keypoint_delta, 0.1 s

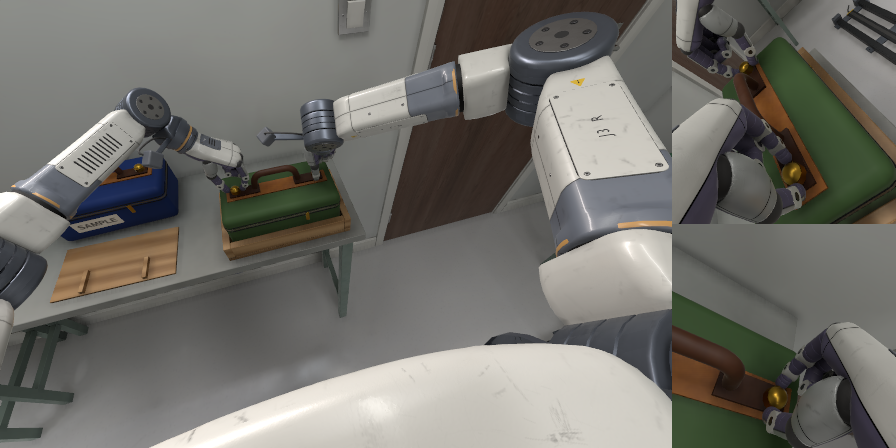R -52 476 516, 0 100 0, -11 0 99, 10, tips 15 29 124, 15 64 126, 6 44 74, -10 40 66, -21 39 60. L -243 475 457, -1 100 -1, -97 -1 -22, 12, tips 15 -28 125, 15 -65 125, 7 -45 63, -10 -42 56, -22 -42 51. Base. Camera 633, 0 81 59, 100 0 0

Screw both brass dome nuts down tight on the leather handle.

R500500500489500505511500494t500502500i500497499m500499500r500500500l499501499 L498500499502501485504500515t501504500i500495500m500501506r500502504l500501503 B500500500
